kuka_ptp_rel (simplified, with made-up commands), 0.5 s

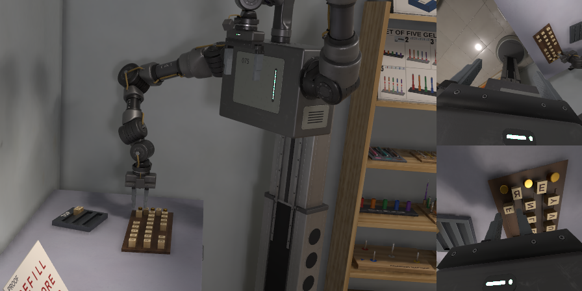R joints 55 64 -113 111 -40 -32 -108, 280 -414 811, 0 0 -100, -81 59 0, 31. L joints 153 20 -100 130 -54 52 -148, 299 105 1378, 0 0 -100, 0 -100 0, 110. Torso joints 887. Camera 1383 1297 1562, -63 -74 -24, -77 63 8

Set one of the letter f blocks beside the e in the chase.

R: PTP_REL {A1 -2.12, A2 -1.62, A3 -0.07, A4 -3.21, A5 2.69, A6 0.51, A7 -1.79}
L: PTP_REL {A1 -0.04, A2 -0.05, A3 -0.06, A4 -0.08, A5 -0.03, A6 -0.02, A7 -0.09}
